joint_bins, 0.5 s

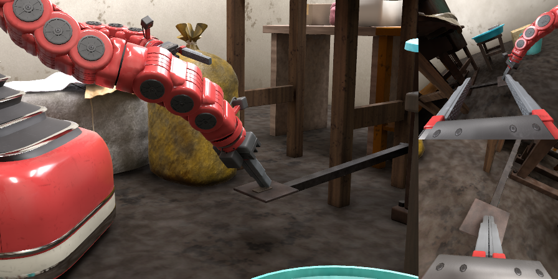R joints -36 7 13 12 58 -14 115, 610 68 156, 42 52 -74, 87 -48 15, 0. L joints 54 -3 21 25 120 -27 75, 425 267 372, 79 -58 -20, -61 -74 -28, 80. Torso joints 202. Camera 686 -1024 491, -17 96 -22, 99 17 -1

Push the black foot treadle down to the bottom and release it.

127 127 130 130 126 127 136 16 128 128 128 128 128 128 128 255 128
